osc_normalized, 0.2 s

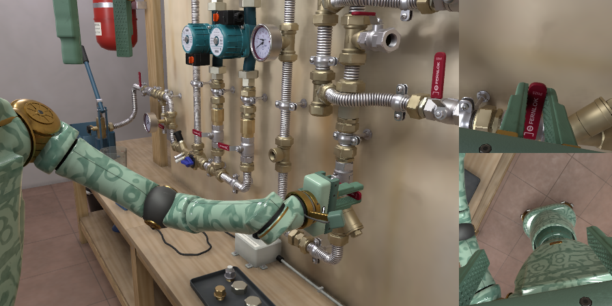R 409 40 658, 0 0 -100, 0 -100 0, 110. L 749 370 368, 71 71 1, -5 7 -100, 18. Camera 697 -436 687, -24 93 -29, 97 25 0

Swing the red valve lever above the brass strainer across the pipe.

[0.000, 0.000, 0.000, 0.000, 0.000, 0.000, -1.00, -0.002, 0.000, -0.026, 0.062, 0.069, -0.001, 1.00]
